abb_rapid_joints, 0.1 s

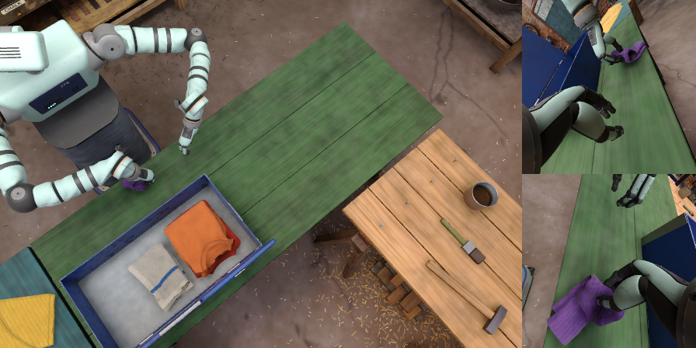R joints 99 31 -80 92 103 -82 54, 486 43 47, -22 -30 -93, 56 74 -37, 6, tips 13 28 105, 18 47 105, 3 47 106. L joints 40 71 -20 113 111 -77 2, 493 249 72, 0 0 -100, -51 86 -1, 24, tips 13 -21 104, 18 -58 106, 3 -58 105. Torso joints 158. Base. Camera 1084 81 1470, -23 21 -95, 63 77 2
T_ROB_R: MoveAbsJ [98.7,31.0,-80.3,92.0,103.5,-81.7,54.3], vmax, fine, tool0;
T_ROB_R: g_MoveTo 6.3;
T_ROB_R: Set_thumb [13.1,27.8,104.9];
T_ROB_R: Set_index [18.4,46.6,105.4];
T_ROB_R: Set_middle [3.3,46.9,106.1];
T_ROB_L: MoveAbsJ [40.0,71.1,-20.5,113.4,110.7,-77.2,1.6], vmax, fine, tool0;
T_ROB_L: g_MoveTo 24.2;
T_ROB_L: Set_thumb [12.6,-21.1,104.2];
T_ROB_L: Set_index [18.2,-57.7,105.8];
T_ROB_L: Set_middle [3.5,-58.1,105.0];
Set_torso [158.5];
Set_base [0.0,0.0,0.0];

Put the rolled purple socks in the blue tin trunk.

T_ROB_R: MoveAbsJ [97.8,35.4,-79.0,99.1,96.7,-76.6,56.5], vmax, fine, tool0;
T_ROB_R: g_MoveTo 0.0;
T_ROB_R: Set_thumb [14.0,44.3,99.1];
T_ROB_R: Set_index [17.3,36.9,101.5];
T_ROB_R: Set_middle [3.7,40.8,103.4];
T_ROB_L: MoveAbsJ [40.1,71.2,-20.4,113.5,110.8,-77.2,1.8], vmax, fine, tool0;
T_ROB_L: g_MoveTo 24.0;
T_ROB_L: Set_thumb [12.5,-20.9,104.2];
T_ROB_L: Set_index [18.1,-57.6,105.7];
T_ROB_L: Set_middle [3.5,-58.2,105.3];
Set_torso [157.6];
Set_base [0.0,0.1,0.0];
